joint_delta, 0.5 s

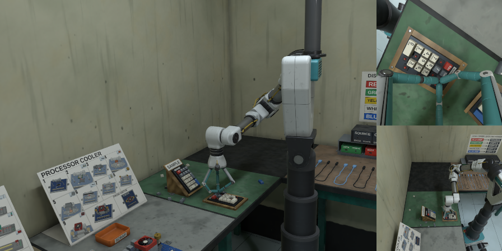R joints 42 45 -87 121 45 -82 87, 379 -130 10, 0 0 -100, 99 -15 0, 4, tips 0 -8 168, 7 4 168, -7 4 168. Torso joints 504. Base. Camera -156 1266 724, 42 -88 -24, -91 -42 -6

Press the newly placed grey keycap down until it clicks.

R487493506487492500538496t500509496i491495496m509495496
